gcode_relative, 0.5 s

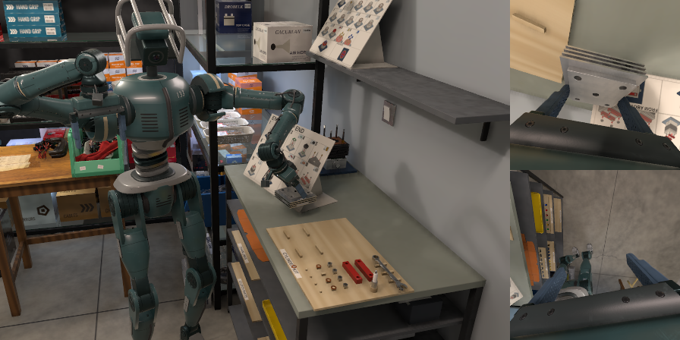R 360 -298 417, 0 0 -100, 0 -100 0, 110. L 409 368 110, 6 58 -82, -99 11 1, 88. Base. Camera 1566 -636 842, -75 53 -40, 57 82 1

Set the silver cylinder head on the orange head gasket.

T2 G91 G1 X12.7 Y73.8 Z118.0 A-0.9 B-0.1 C-20.5 S75.4
